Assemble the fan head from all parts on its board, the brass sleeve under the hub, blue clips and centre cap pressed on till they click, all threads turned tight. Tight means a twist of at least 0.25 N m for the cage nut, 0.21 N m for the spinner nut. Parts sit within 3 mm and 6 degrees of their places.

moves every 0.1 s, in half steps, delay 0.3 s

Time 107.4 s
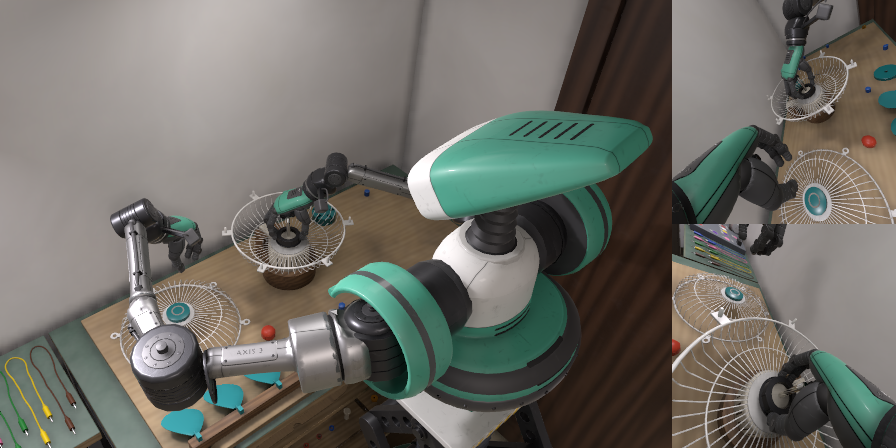C542 R481756522500600500402500521049t515515624i524578625m506579625r489543556l478542551e588723512 L431732476500600500465500406026t515474624i524433625m506433625r490460566l479461559e449686376

R500504503500608497500
R500504503500608497500
R500504503500608497500e411462462
R500504500499608496500t503519497i498492499m500492499e411432482
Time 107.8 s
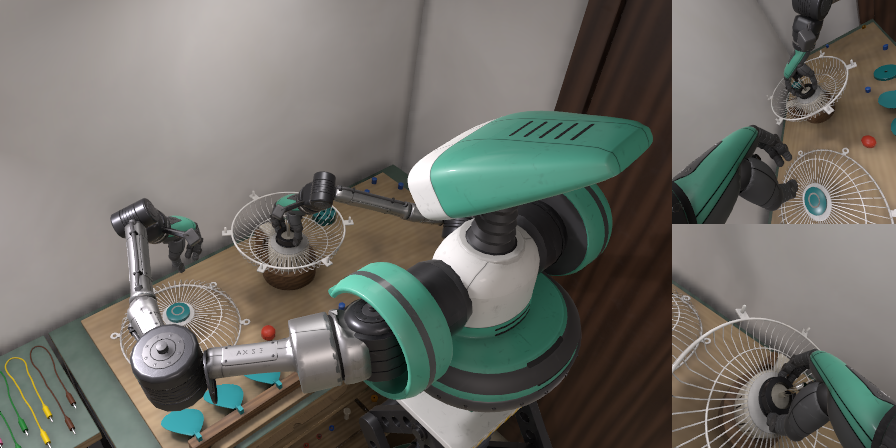C542 R481756523499600499445500584049t515515624i524578625m506579625r489543556l478542551e579727504 L431732476500600500465500406026t515474624i524433625m506433625r490460566l479461559e449686376

R501504501497606497500e414414484
R500504503497602497500e414406473
R501504501497586497500e424410463
R501504501499566499500
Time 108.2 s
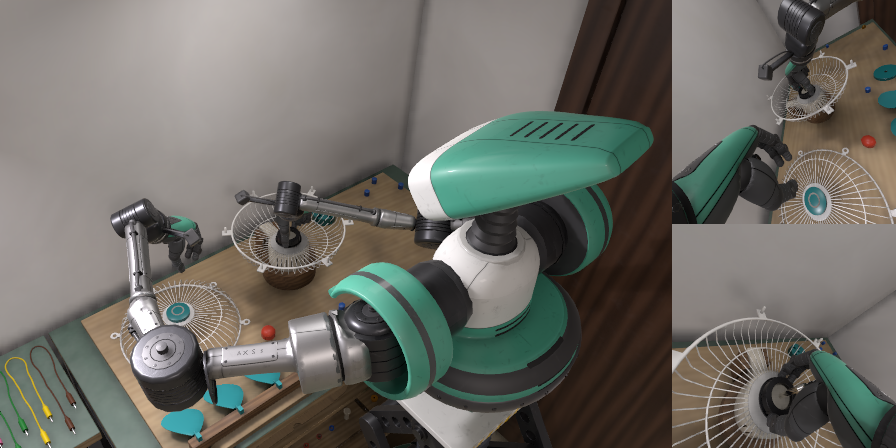C542 R481756523499600500521500598049t515514624i524577625m506579625r489543556l478542551e561720496 L431732476500600500465500406026t515474624i524433625m506433625r490460566l479461559e449686376

R501504501499538499500
hold
R501504501497502500500
hold
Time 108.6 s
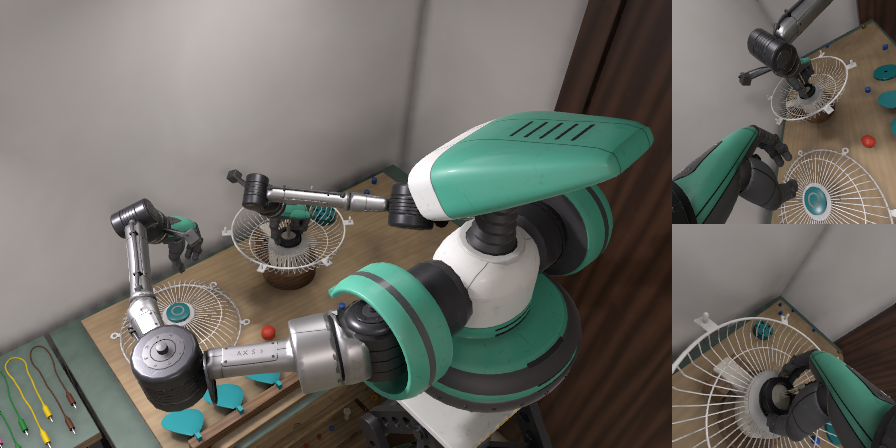C542 R481756523499600501574500567049t515514624i523578625m505578625r489543556l478542551e545702489 L431732476500600500465500406026t515474624i524433625m506433625r490460566l479461559e449686376

R499500501500500500500
hold
hold
hold
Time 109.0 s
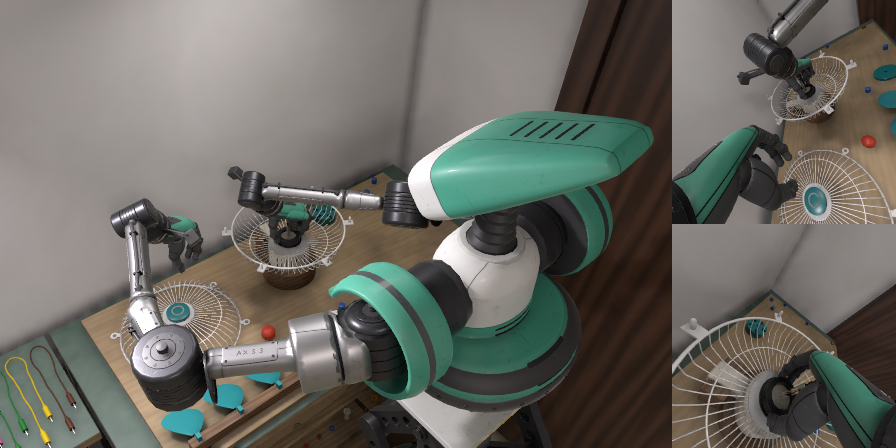C542 R481756523500600501578500562049t515514624i523578625m506578625r489543556l478542551e543700486 L431732476500600500465500406026t515474624i524433625m506433625r490460566l479461559e449686376

R501502501497498500500t503517498m500493499
R501504501497494500500t501508500i500496500m500497500
R501504501497478500500t500499500i500501500m500501500e525520534
R500502503499460499500e542524554
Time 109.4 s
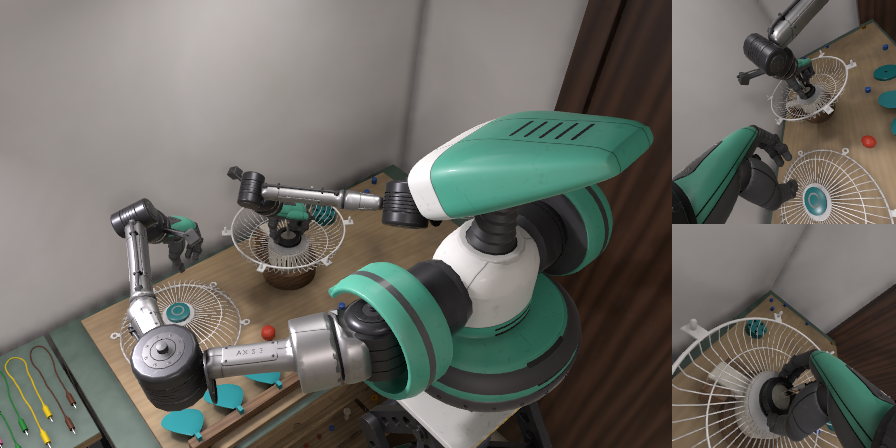C542 R481756523500600501578499562049t515514624i523578625m505579625r489543556l478542551e543699486 L431732476500600500465500406026t515474624i524433625m506433625r490460566l479461559e449686376

R501502501499436499500t500499500i500502500m500502500e559516579
R503504500499416499500t500499500i500502500m500502500e572508592
R506504497499404499500t499497500i500504500m500504500
R506500497499400499500t500495500i500506500m501505500r500498503l501498502
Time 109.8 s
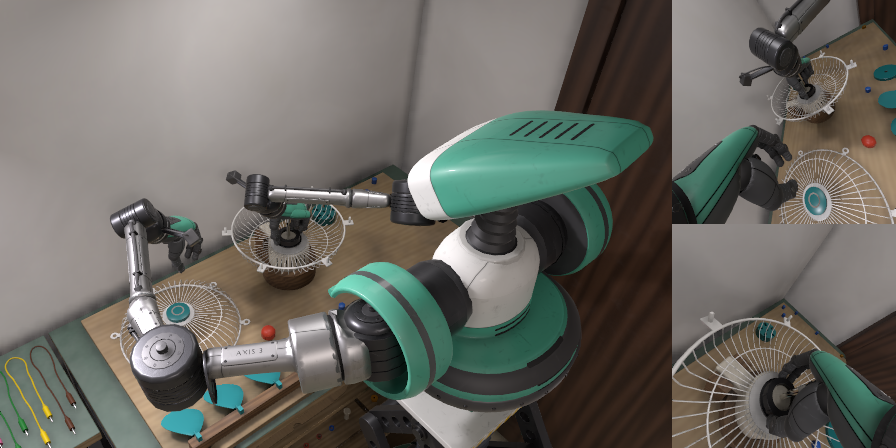C542 R480756523499600501563500577052t515512624i523579625m505580625r489543556l478542551e548703493 L431732476500600500465500406026t515474624i524433625m506433625r490460566l479461559e449686376

R506498497499398499500r501497504l501498505
R503500497500398500500r500499505l500499504
R501500499500400500500t500500499r500499503l500499503
R500498500500400500500t500501500r500500502l500500502e575484541
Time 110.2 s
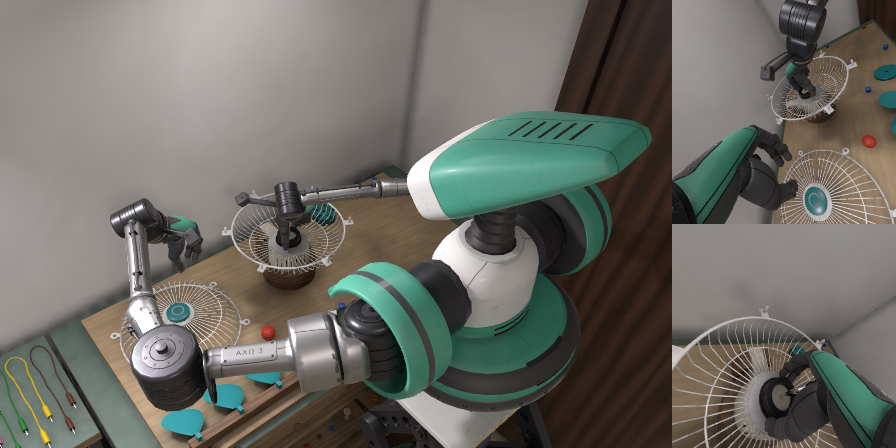C542 R481757523500600500499500600061t515508625i523584626m506584625r490542557l478540552e564705510 L431732476500600500465500406026t515474624i524433625m506433625r490460566l479461559e449686376

R500496500500398500500r500500502
R501496501500400500500i501500500r500500502l501500502
R501498501499404501500r500500502
R500496503499406501500r500500502l500500502
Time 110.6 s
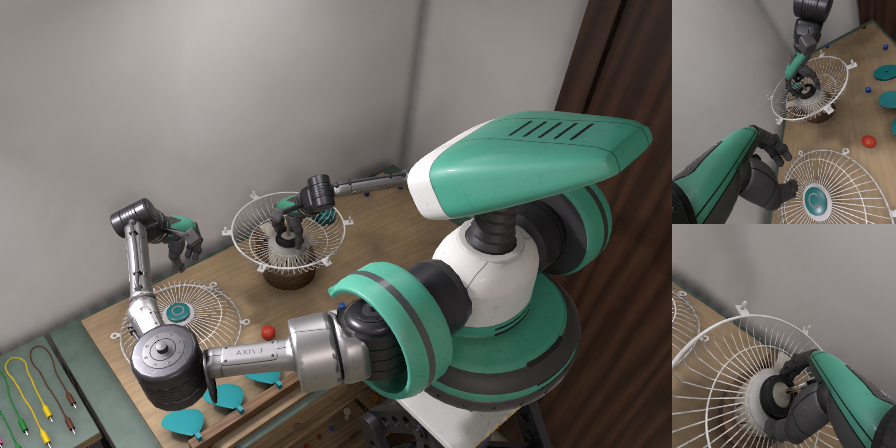C542 R481757523500600500432500573063t515507624i523586626m506586625r490540562l478539556e580704520 L431732476500600500465500406026t515474624i524433625m506433625r490460566l479461559e449686376

R497496503500410503500r500500502l500500502
R499496504500414503500r500500502
R500496503500414503500
R499498501499410501500
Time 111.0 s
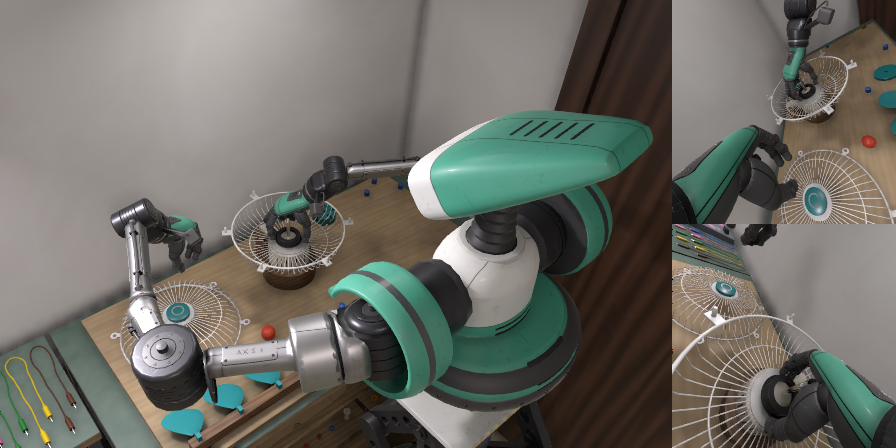C542 R482757522501600500401501512063t515508625i524586626m506586625r490541564l478539558e589700524 L431732476500600500465500406026t515474624i524433625m506433625r490460566l479461559e449686376

R499498501500406500500
R497498500500404500500
R497498500501408501500
R499498499501422501500
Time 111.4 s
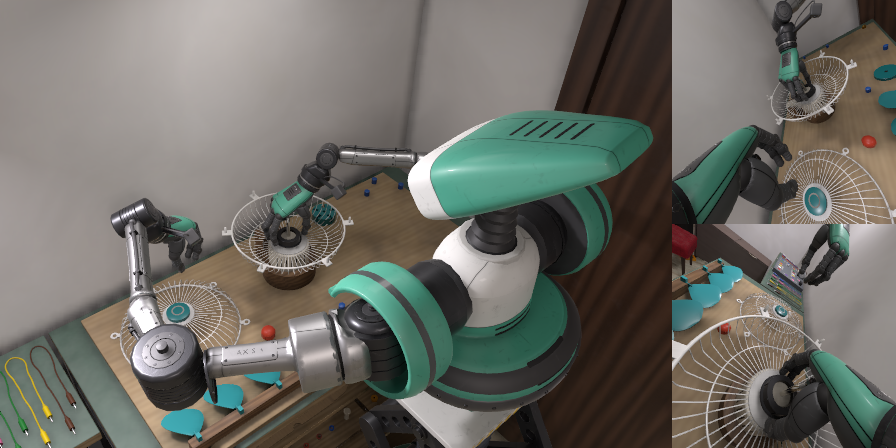C542 R481757523500600500414500450063t515508625i524586626m506586625r490541566l478539560e584701522 L431732476500600500465500406026t515474624i524433625m506433625r490460566l479461559e449686376

R501500499501442501500
R503498500500468500500
hold
hold
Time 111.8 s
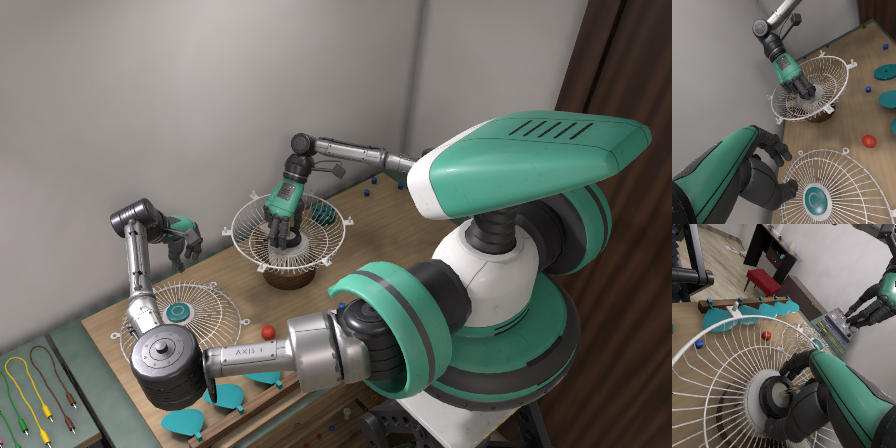C542 R481757523500600500459500409063t515508625i524586626m506586625r490541566l478539560e564698513 L431732476500600500465500406026t515474624i524433625m506433625r490460566l479461559e449686376

hold
hold
hold
R500500500500502500500t500504500i500496500m500495500
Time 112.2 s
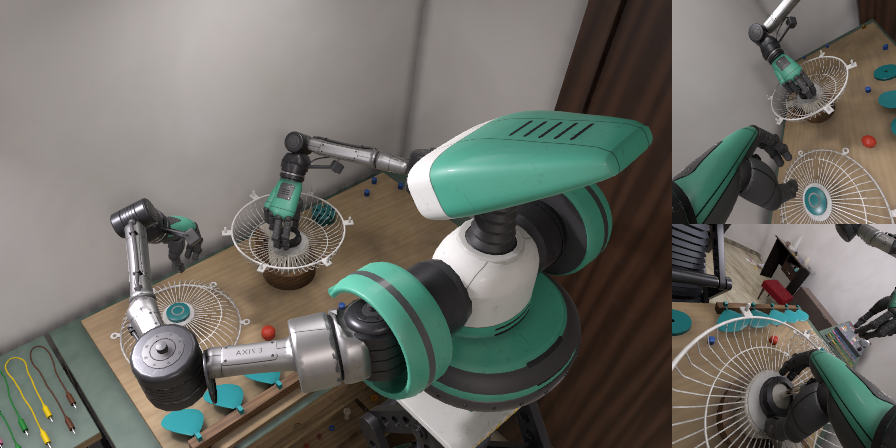C542 R482757523500600499467499406063t515508625i524586626m506586625r490541566l478539560e557695507 L431732476500600500465500406026t515474624i524433625m506433625r490460566l479461559e449686376

R500500500500506500500
R500500500500522500500t500504500i500495500m500495500
R500500500500540500500t500504500i500495500m500495500e568518548
R501500501500564500500t500504500i500495500m500495500
R503500500500584500500t500504500i500495500m500498500
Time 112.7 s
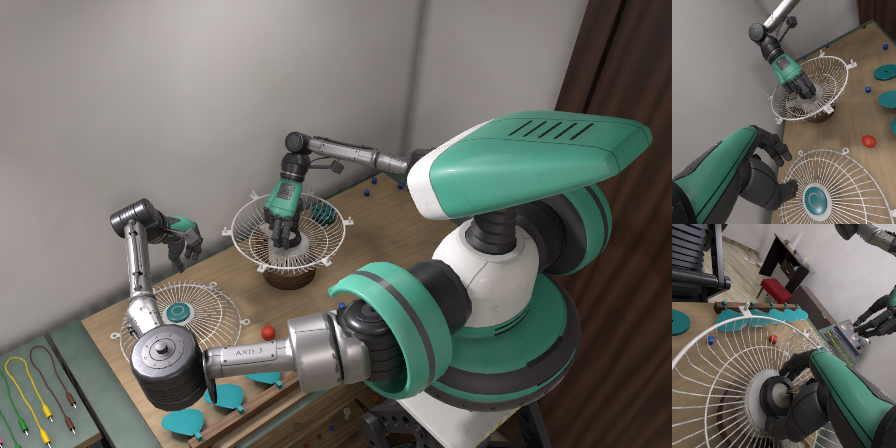C542 R481757523500600500465500406057t515510625i524583626m506582625r490541566l478539560e558696508 L431732476500600500465500406026t515474624i524433625m506433625r490460566l479461559e449686376

R503500500500594500500t500502500i499499500
R503502500499596501500t501508499i499496499m500495499r500500499l501500499e582496537
R503502500499592501500t502515498i499493499m500491498r500500497l501500497
R501502499499586501500t502517498i499491499m500490498e540492514
